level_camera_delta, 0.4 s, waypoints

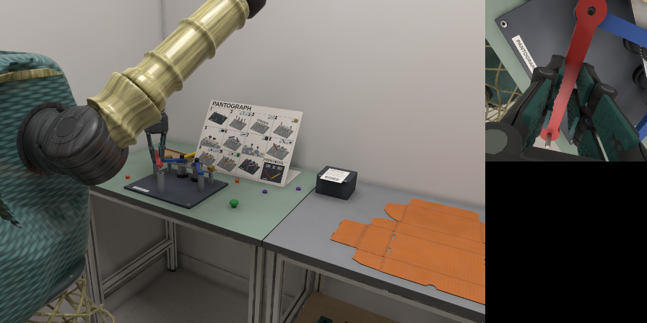R -294 435 1245, 0 100 -2, 94 1 33, 15. Base. Camera 563, 1 34 94, 100 -3 0

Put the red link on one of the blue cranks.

R500510500500500500485 B500500500
